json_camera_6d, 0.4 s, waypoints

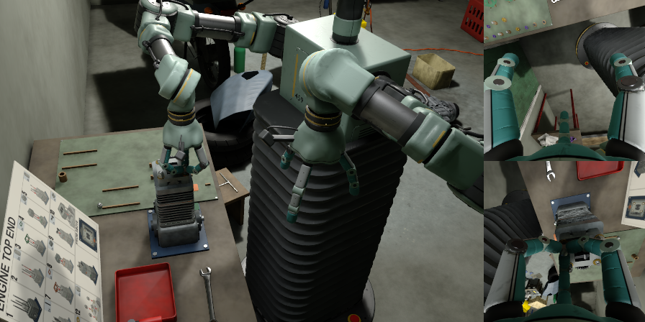R -136 22 1118, -3 77 63, -89 -31 34, 8, tips 0 -13 132, 10 5 132, -10 6 132. L 128 51 868, -3 77 64, -51 -56 65, 142, tips 0 82 147, 71 -41 147, -71 -41 147. Base. Camera 971, 3 -77 -63
{"right": {"position": [-0.136, 0.022, 1.118], "rotation": [-0.459, 0.553, -0.695, -0.888, -0.312, 0.337], "gripper": 0.008, "thumb": [0.000, -0.013, 0.132], "index": [0.010, 0.005, 0.132], "middle": [-0.010, 0.006, 0.132]}, "left": {"position": [0.128, 0.051, 0.868], "rotation": [-0.859, 0.305, -0.412, -0.511, -0.559, 0.653], "gripper": 0.142, "thumb": [0.000, 0.082, 0.147], "index": [0.071, -0.041, 0.147], "middle": [-0.071, -0.041, 0.147]}, "base": [0.000, 0.000, 0.000]}

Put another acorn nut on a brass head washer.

{"right": {"position": [-0.138, 0.022, 1.121], "rotation": [-0.460, 0.558, -0.691, -0.888, -0.313, 0.338], "gripper": 0.000, "thumb": [0.000, -0.006, 0.127], "index": [0.000, 0.000, 0.125], "middle": [0.000, 0.000, 0.125]}, "left": {"position": [0.127, 0.050, 0.868], "rotation": [-0.859, 0.305, -0.412, -0.511, -0.557, 0.654], "gripper": 0.142, "thumb": [0.000, 0.082, 0.147], "index": [0.071, -0.041, 0.147], "middle": [-0.071, -0.041, 0.147]}, "base": [0.000, 0.000, 0.001]}
